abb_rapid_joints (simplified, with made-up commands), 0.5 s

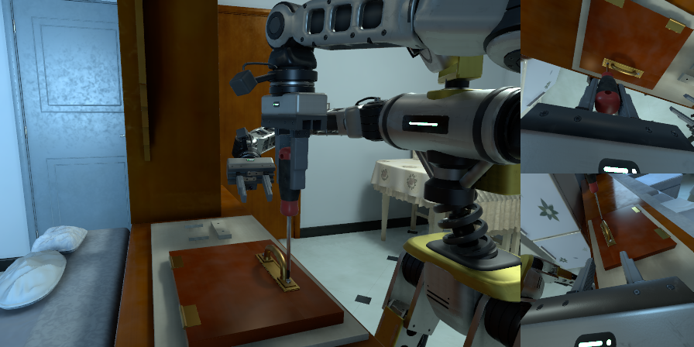R joints 80 77 -93 114 -31 45 -81, 395 -166 114, 12 90 -41, 99 -13 0, 45. L joints 112 28 -93 97 -70 95 -105, 420 85 199, 0 0 -100, 10 -99 0, 33. Torso joints 440. Base. Camera 619 563 298, -30 -94 -17, -95 30 0
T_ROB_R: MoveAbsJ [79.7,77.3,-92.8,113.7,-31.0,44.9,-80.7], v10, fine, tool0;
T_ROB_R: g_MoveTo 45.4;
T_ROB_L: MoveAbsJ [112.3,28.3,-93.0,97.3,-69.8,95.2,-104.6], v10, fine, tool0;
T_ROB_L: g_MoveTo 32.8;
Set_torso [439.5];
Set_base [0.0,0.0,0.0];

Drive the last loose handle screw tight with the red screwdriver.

T_ROB_R: MoveAbsJ [79.7,77.4,-92.8,113.8,-31.0,44.9,-80.7], v10, fine, tool0;
T_ROB_L: MoveAbsJ [118.6,27.6,-100.5,97.9,-65.1,90.2,-42.5], v60, fine, tool0;
T_ROB_L: g_MoveTo 0.1;
Set_base [-0.1,0.0,0.0];
